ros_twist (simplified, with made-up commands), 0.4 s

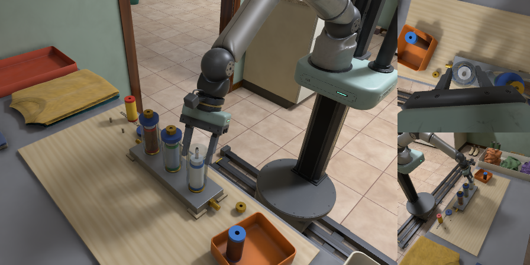R 782 40 160, 41 14 -90, 32 -95 0, 54. Base. Camera 1174 450 688, -54 -56 -63, -73 69 1

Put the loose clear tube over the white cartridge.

twist: {linear: {x: -0.001, y: -0.002, z: -0.034}, angular: {x: 0.00, y: 0.00, z: 0.00}}
gripper: {position: 0.048}
cmd_vel: {linear: {x: 0.000, y: 0.000}, angular: {z: 0.000}}
